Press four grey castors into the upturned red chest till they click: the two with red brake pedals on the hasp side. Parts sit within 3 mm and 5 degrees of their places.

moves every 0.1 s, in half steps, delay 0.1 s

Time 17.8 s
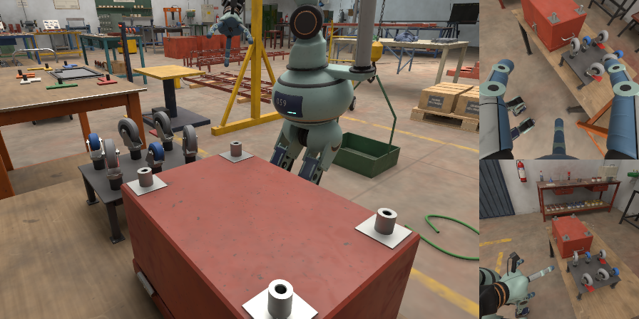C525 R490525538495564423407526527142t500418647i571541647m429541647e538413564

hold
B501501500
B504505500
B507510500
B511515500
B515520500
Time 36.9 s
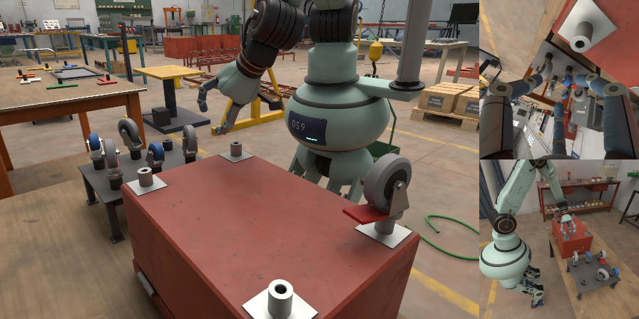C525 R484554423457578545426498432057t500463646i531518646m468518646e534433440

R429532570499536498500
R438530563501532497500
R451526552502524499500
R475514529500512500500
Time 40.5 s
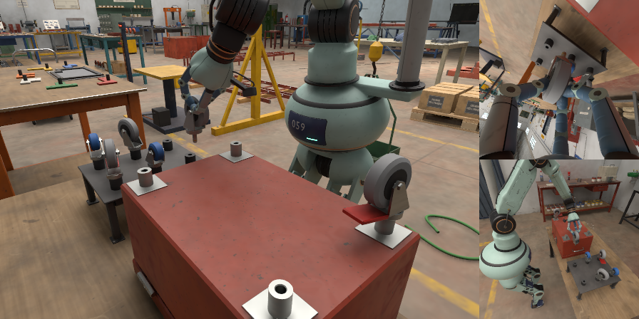C525 R475545421456578544428499430014t500475646i506509641m494509641e532432443

R540472410500472500500
R540472410500472500500i492475487m504474488
R539474408500470500500
R541476408500470500500i494475487m503475489
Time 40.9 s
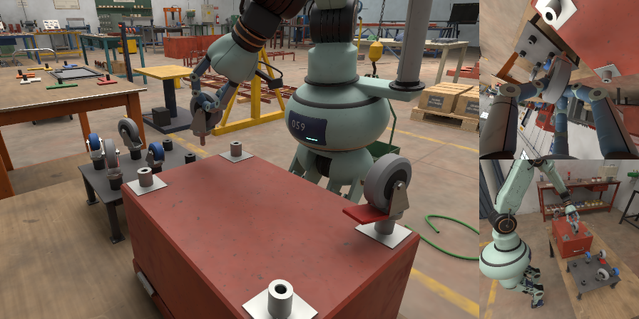C525 R483539401448578534446500416014t500475646i506508641m494509641e539431439

R542478409500472500500
R540480410498472501500
R539482408498470501500
R541484408500470500500t500537477i494475488
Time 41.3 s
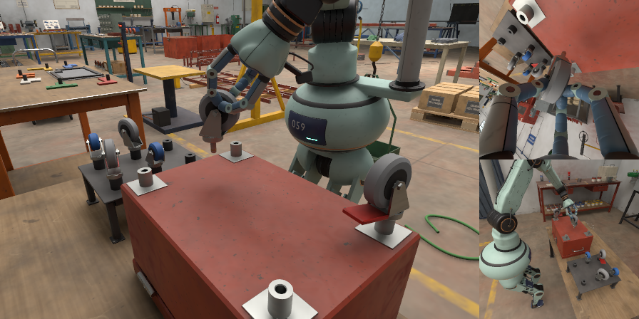C525 R492534380441578521465500406014t500475646i506508641m494509641e545433434

R541486408500470500500
R541488408498470501500
R539490408498472501500
R541494408500470500500
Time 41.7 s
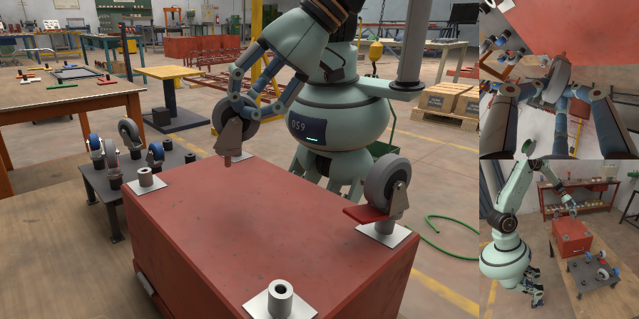C525 R501531359438578508487500401014t500475646i506508641m494509641e550437428

R541496408500470500500
R539500408498472501500
R540504406498470501500
R539510408498470501500
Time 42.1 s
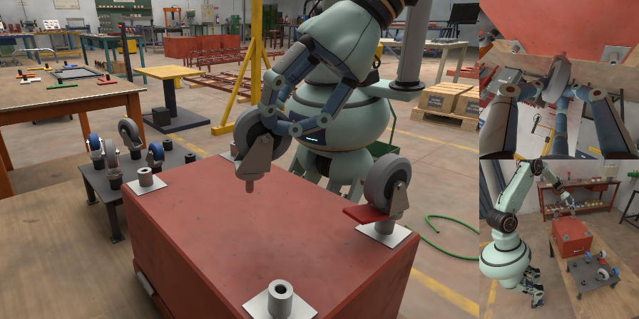C525 R510531338438578494509500400014t500475646i506508641m494509641e554445420

R539514411498472501500t500537476m503475490
R533516426498476501500
R525516441498480501500
R512508468498488501500
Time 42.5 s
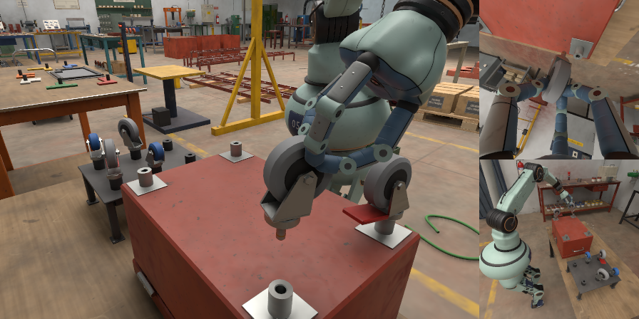C525 R518534318440578482529500404014t500475646i506508641m494509641e558456412

hold
hold
hold
Rt500538475i495475489m502475490
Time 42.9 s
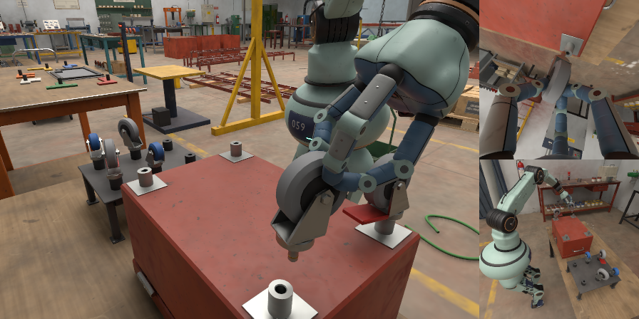C525 R520535314441578478534499406014t500475646i506508641m494509641e559458410

hold
R494502494
R485508481499502498500
R482514475497504499500
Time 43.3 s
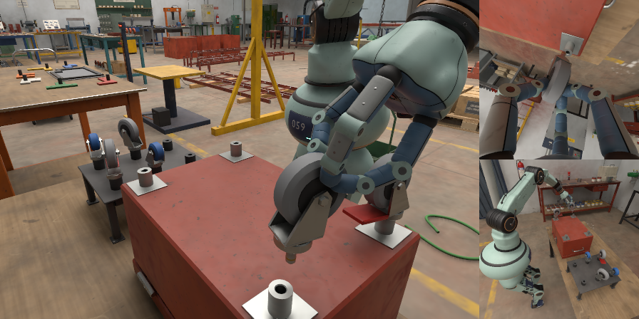C525 R519535313441578478534499406014t500475646i506508641m494509641e559459410

R488518482497504499500
R494516492
R497510499
R500508500
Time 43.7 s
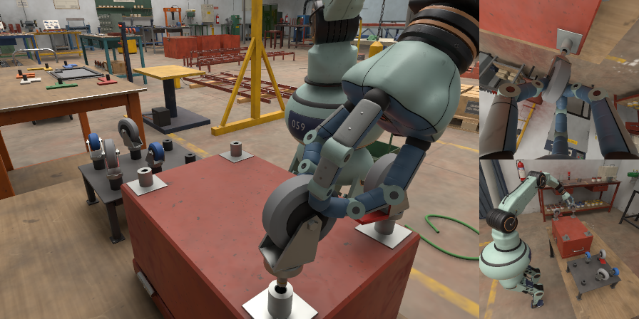C525 R516539310441578478532498405014t500475646i506508641m494509641e557466407

R502508499
R502510499
R501512502
R501510502
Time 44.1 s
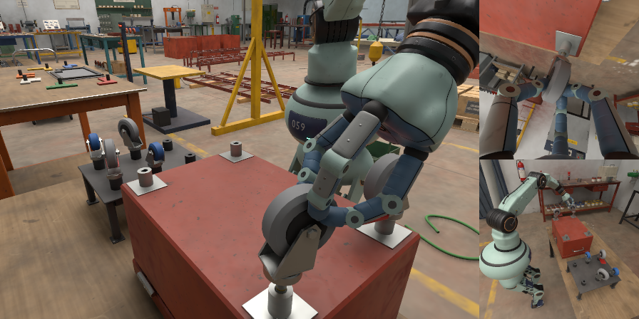C525 R516542310441578478532497405014t500475646i506508642m494509641e557467406

hold
R500500500
hold
hold
R501508502
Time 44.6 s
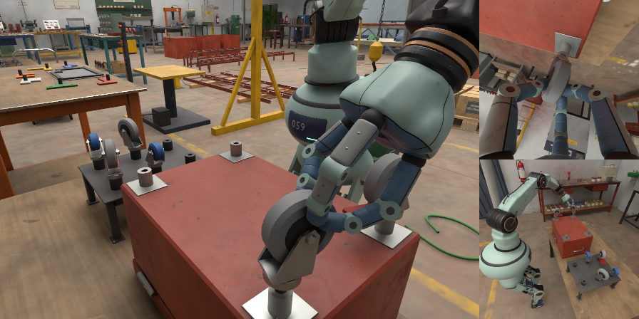C525 R516543310441578478532497405014t500475646i506508642m494509641e557468406

R501516502499502498500
R500518500
R500516500
R501518502
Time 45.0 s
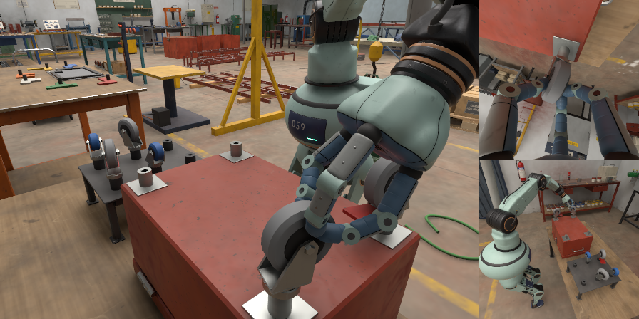C525 R516546310442578478531497405014t500475646i506508642m494509641e557469406

R501518502
R501524502
R500528500502500499500
Rt500534481i478483478m522482479
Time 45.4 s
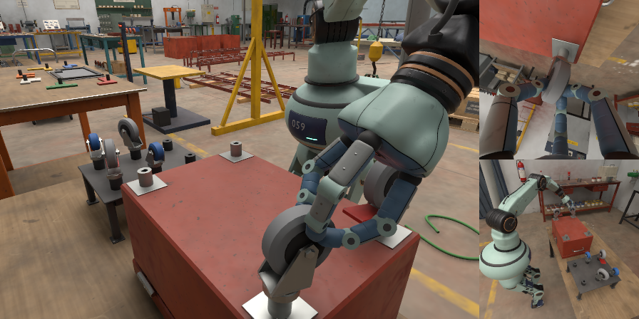C525 R516548310441578478531497405015t500475646i506508641m493509641e557470405

R500526500
hold
hold
R501528497
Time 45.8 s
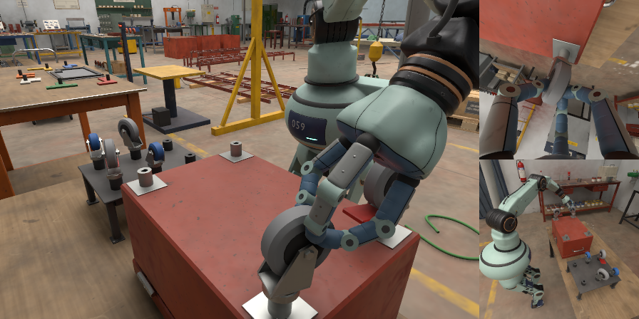C525 R516548310441578478531498405015t500476645i504510640m494510641e557471405

R501530497
hold
hold
R502514499
R502500499
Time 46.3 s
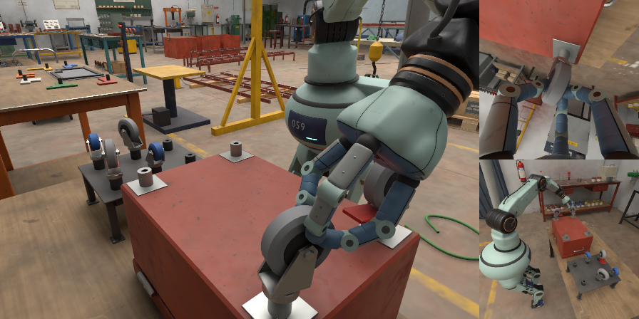C525 R516548310441578479531498405015t500476645i504510640m494510641e557471405

R502494499
R502492499i480481480
R502492499
hold
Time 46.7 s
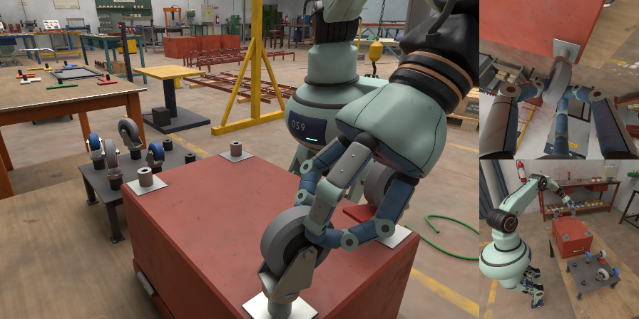C525 R516548310442579479531498405015t500476645i505510641m494510641e557470405

Ri479481479
hold
Rt500525487i483486485m517486485
R504498500t500509497i494495496m506494496
R504500500t500499500i501500500m499500500
R503502501t500497500i502502500m497501500
Rt500496499i503502500m496502500
